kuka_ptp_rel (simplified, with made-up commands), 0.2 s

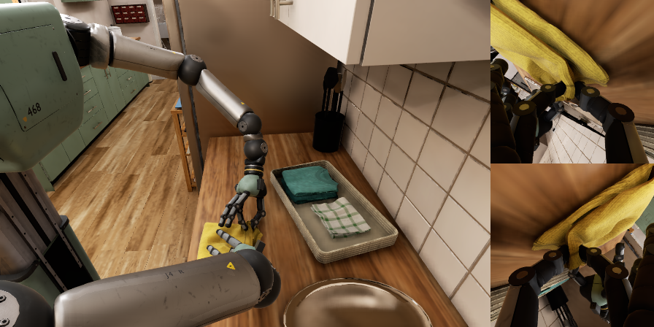R joints 68 43 -103 82 -35 30 -21, 510 -95 955, -11 74 -66, -86 26 44, 0, tips 0 -9 146, 23 87 141, 0 8 149, -23 84 143. L joints 67 31 -101 75 -36 28 -18, 527 16 950, -14 -73 -67, 86 24 -45, 0, tips 0 8 146, 23 -78 145, 0 -10 148, -23 -78 145. Torso joints 920. Base. Camera 524 -529 1524, 0 84 -55, 100 -3 -4

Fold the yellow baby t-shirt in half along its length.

R: SET_thumb({thumb_x 0.0, thumb_y -2.7, thumb_z 1.1})
R: SET_index({index_x 0.0, index_y 2.6, index_z -2.1})
R: SET_middle({middle_x 0.0, middle_y 3.5, middle_z 1.0})
R: SET_ring({ring_x 0.0, ring_y 1.7, ring_z -0.9})
L: PTP_REL {A1 0.01, A2 0.00, A3 0.04, A4 0.07, A5 -0.02, A6 -0.06, A7 0.05}
L: GRIP(0.0)
L: SET_thumb({thumb_x 0.0, thumb_y 3.3, thumb_z 1.1})
L: SET_index({index_x 0.0, index_y -3.2, index_z -1.6})
L: SET_middle({middle_x 0.0, middle_y -3.7, middle_z 0.7})
L: SET_ring({ring_x 0.0, ring_y -3.0, ring_z -1.5})
